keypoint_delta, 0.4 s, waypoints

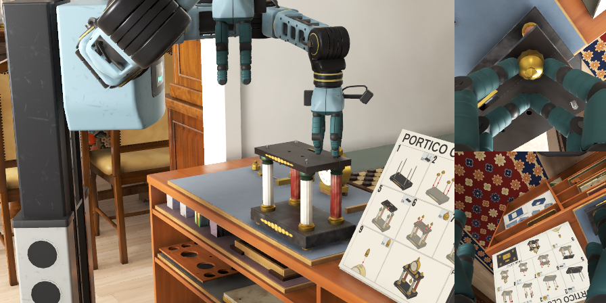R 7 179 1232, 0 100 0, 1 0 100, 112, tips 19 -66 131, 19 66 131, -19 66 131, -19 -66 131. L 201 393 1537, 0 100 0, -23 0 -97, 17, tips 19 17 130, 19 -16 130, -19 -6 127, -19 5 127. Base. Camera 603, -1 25 97, 100 2 0

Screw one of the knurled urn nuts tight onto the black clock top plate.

R501500500i500500500m500500500 L513501513487501529511501472t500484494i500526487m500514492r500486492 B500500500
